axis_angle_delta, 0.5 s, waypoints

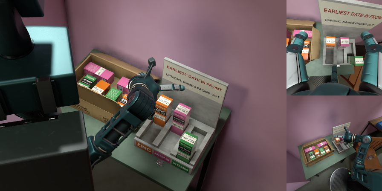R 277 -360 1041, 42 -55 -72, -89 -40 -21, 148, tips 0 -84 153, 73 42 153, -73 42 153. Camera -525 -99 2002, 63 -17 -76, -22 -97 3

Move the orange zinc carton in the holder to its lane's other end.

position: -3.6 -2.4 -1.0; rotation: -0.01 -0.23 -0.97 5.5; index: 0.0 0.0 0.0
